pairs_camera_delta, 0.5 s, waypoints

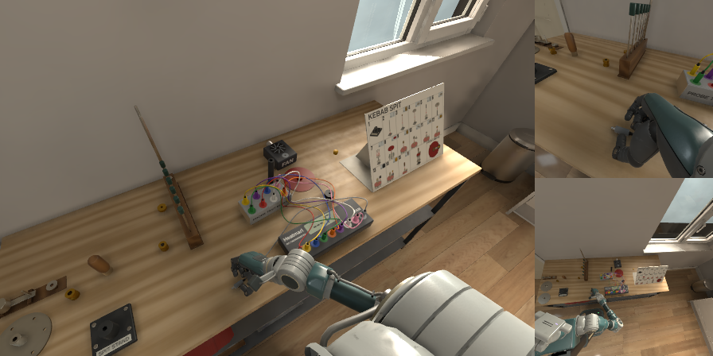R -83 300 699, -42 79 45, -55 -62 56, 15, tips 17 26 106, 17 68 108, 6 43 75, -10 41 66, -22 39 59. Base. Camera 740, 0 -66 -75

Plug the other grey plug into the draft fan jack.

position x=-1 y=+15 z=+18 rotation rx=+0.4 ry=+0.4 rz=+0.5 grip=+1 thumb thumb_x=+0 thumb_y=-1 thumb_z=+0 index index_x=+0 index_y=+1 index_z=+0 middle middle_x=+0 middle_y=+0 middle_z=+0 ring ring_x=+0 ring_y=+0 ring_z=+0 little little_x=+0 little_y=+0 little_z=+0 | base forward=+0 left=+0 turn_left=+0.0
